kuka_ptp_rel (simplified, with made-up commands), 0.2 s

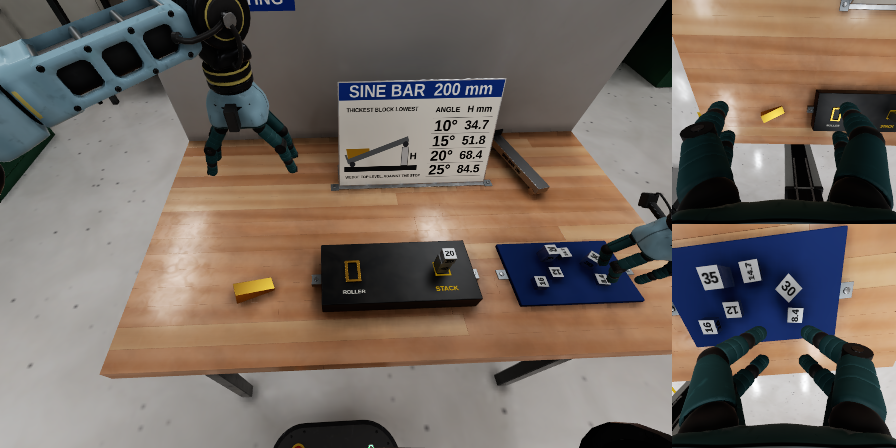R joints 61 90 -79 84 -88 73 -91, 384 -570 990, -1 0 -100, -10 -100 0, 35, tips 18 -26 131, 19 25 131, -19 25 131, -19 -26 131. L joints 98 28 -88 80 -84 97 -38, 532 116 1164, 0 0 -100, 0 -100 0, 112, tips 19 66 131, 19 -66 131, -19 -66 131, -19 66 131. Torso joints 824. Base. Camera 127 -6 1515, 60 -3 -80, -5 -100 0

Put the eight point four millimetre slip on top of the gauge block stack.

R: PTP_REL {A1 -1.39, A2 -1.27, A3 -0.81, A4 -2.99, A5 0.77, A6 -2.16, A7 -0.93}
L: PTP_REL {A1 -0.01, A2 0.08, A3 0.00, A4 0.06, A5 0.00, A6 -0.01, A7 -0.02}
